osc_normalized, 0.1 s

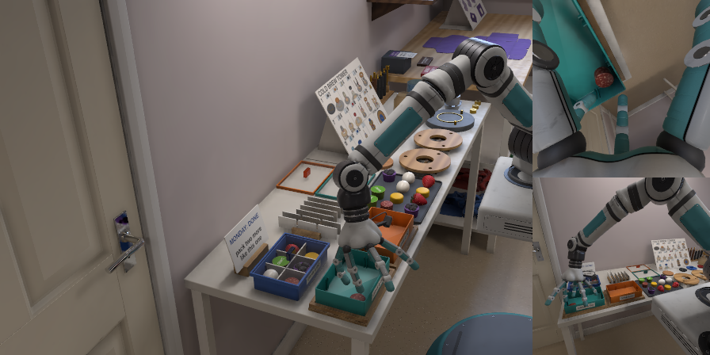R 358 526 93, -26 24 -94, -16 94 29, 157, tips 0 -119 127, 112 -37 129, 68 94 130, -12 22 156, -51 -16 147. Base. Camera -2 1631 988, 43 -77 -47, -89 -46 -6

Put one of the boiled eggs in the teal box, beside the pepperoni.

[-0.008, -0.001, -0.043, -0.040, -0.036, 0.000, -0.99, 0.000, 0.000, 0.000, 0.000, 0.000, 0.000, 0.000, 0.000, 0.000, 0.000, 0.000, 0.000, 0.000, 0.000, 0.000, 0.000, 0.000, 0.000]
